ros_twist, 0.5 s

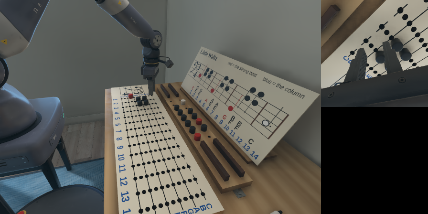R 527 213 53, 0 -1 -100, -44 -90 1, 30. Base. Camera 359 -481 383, 25 83 -50, 96 -28 1

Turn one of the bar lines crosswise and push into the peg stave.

twist: {linear: {x: 0.058, y: 0.048, z: -0.001}, angular: {x: 0.00, y: 0.00, z: -0.71}}
gripper: {position: 0.030}
cmd_vel: {linear: {x: 0.000, y: 0.000}, angular: {z: 0.000}}
